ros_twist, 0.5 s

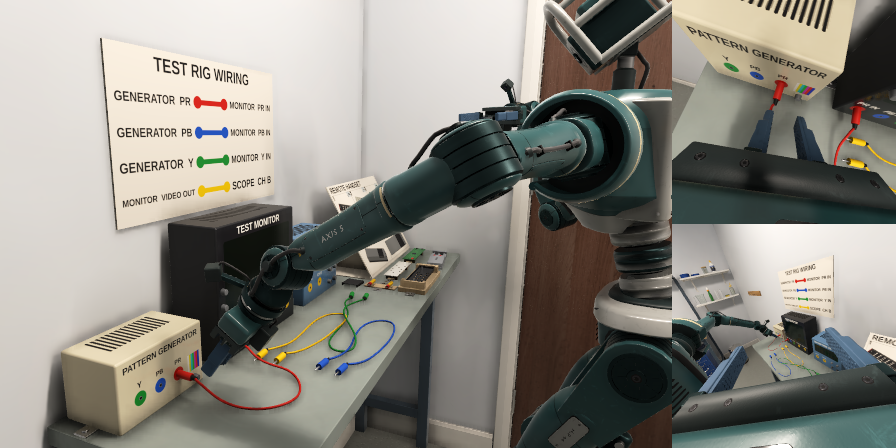R 380 -169 466, 28 96 -7, 96 -28 0, 110. L 440 645 66, 56 21 -80, 37 -93 0, 30. Base. Camera -154 1065 427, 63 -75 -19, -77 -64 1

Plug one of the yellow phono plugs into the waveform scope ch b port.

right_twist: {linear: {x: 0.000, y: 0.000, z: 0.000}, angular: {x: 0.00, y: 0.00, z: 0.00}}
right_gripper: {position: 0.110}
left_twist: {linear: {x: 0.036, y: -0.118, z: 0.013}, angular: {x: 0.00, y: 0.01, z: 0.81}}
left_gripper: {position: 0.030}
cmd_vel: {linear: {x: 0.000, y: 0.000}, angular: {z: 0.000}}
